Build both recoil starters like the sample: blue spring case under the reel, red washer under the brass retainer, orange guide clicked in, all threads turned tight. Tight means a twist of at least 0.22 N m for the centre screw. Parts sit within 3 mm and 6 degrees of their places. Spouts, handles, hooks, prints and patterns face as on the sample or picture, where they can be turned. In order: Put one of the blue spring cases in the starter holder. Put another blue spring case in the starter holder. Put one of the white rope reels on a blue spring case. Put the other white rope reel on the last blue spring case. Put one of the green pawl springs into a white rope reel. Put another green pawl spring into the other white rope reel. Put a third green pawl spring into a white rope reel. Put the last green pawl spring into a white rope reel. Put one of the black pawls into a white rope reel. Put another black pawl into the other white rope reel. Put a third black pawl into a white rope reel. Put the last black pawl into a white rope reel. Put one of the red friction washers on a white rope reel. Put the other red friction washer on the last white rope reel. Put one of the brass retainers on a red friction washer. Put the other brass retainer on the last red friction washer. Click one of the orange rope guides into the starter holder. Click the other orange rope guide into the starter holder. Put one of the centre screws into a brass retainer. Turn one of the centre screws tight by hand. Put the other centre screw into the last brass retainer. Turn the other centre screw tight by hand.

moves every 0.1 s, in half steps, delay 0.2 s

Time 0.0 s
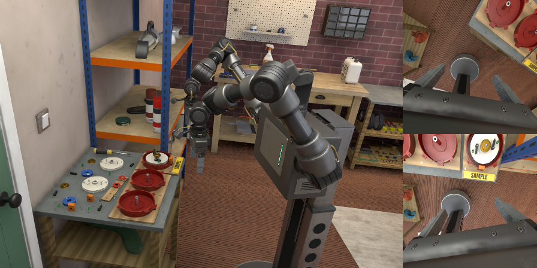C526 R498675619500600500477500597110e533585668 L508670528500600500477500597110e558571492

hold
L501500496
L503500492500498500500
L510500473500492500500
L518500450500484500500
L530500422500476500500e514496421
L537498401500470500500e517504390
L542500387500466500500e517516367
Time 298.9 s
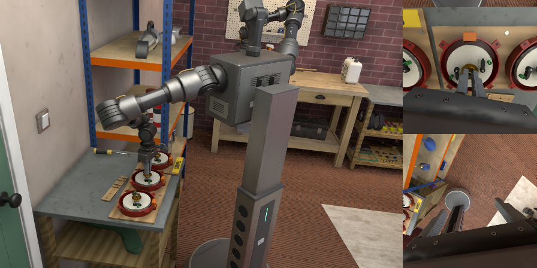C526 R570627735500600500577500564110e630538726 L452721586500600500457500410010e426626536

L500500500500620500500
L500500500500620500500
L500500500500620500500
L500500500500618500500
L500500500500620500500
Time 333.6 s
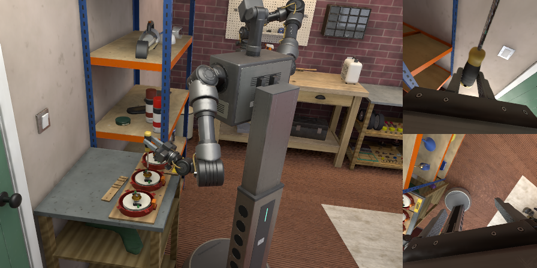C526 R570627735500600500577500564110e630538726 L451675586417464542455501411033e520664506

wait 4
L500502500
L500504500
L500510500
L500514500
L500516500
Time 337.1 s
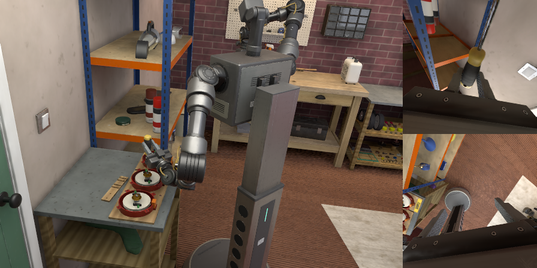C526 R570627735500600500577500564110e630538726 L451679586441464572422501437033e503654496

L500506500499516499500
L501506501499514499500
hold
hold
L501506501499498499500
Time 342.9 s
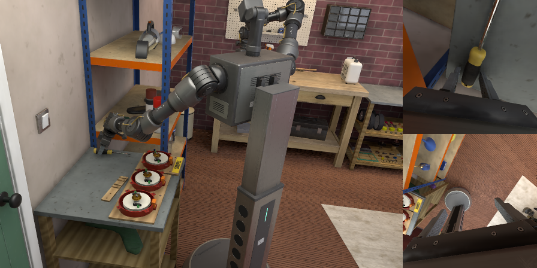C526 R570627735500600500577500564110e630538726 L376734653459590511503514401044e442664588

L514426497
L516418496e513512504
L514418494
L513426496
L510440499
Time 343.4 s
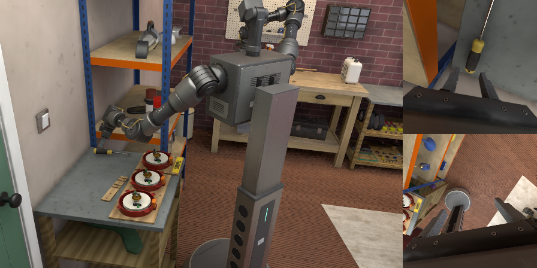C526 R570627735500600500577500564110e630538726 L379720652458590512502514401044e443666585

L508458500
L504474499
hold
hold
hold
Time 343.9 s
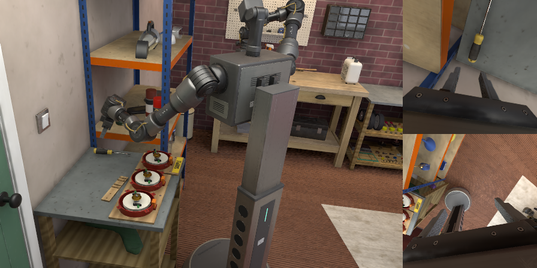C526 R570627735500600500577500564110e630538726 L381706651459590512502514401044e446668591

hold
hold
hold
hold
hold
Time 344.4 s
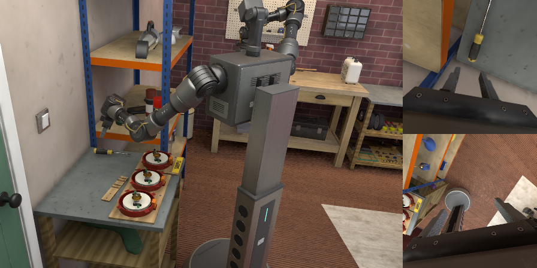C526 R570627735500600500577500564110e630538726 L381706651459590511503514401044e446668591

hold
hold
hold
hold
hold
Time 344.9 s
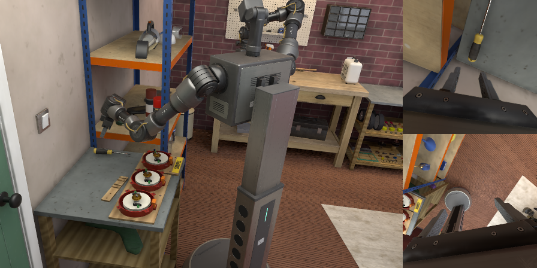C526 R570627735500600500577500564110e630538726 L381706651459590511503514401044e446668591

done
